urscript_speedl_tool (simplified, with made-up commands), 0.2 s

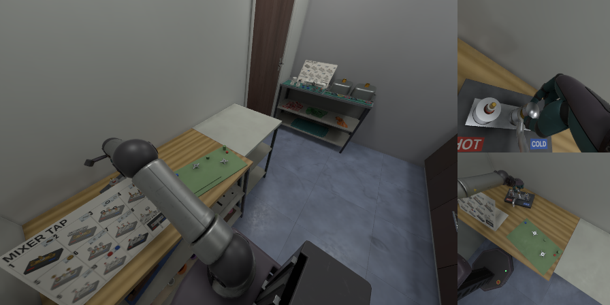R -571 633 560, -2 100 2, -74 -3 67, 13, tips 15 28 124, 15 67 125, 6 45 62, -10 43 56, -22 42 51. Base. Camera 756, 0 68 73, 100 0 0

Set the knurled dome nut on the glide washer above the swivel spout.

speedl(in_tool([-0.003, -0.004, 0.000, 0.00, 0.00, 0.00]), a=5)
rq_move(255)
set_thumb([0.000, 0.000, 0.000])
set_index([0.000, 0.000, 0.000])
set_middle([0.000, 0.000, 0.000])
set_ring([0.000, 0.000, 0.000])
set_little([0.000, 0.000, 0.000])
set_base([0.000, 0.000, 0.00])
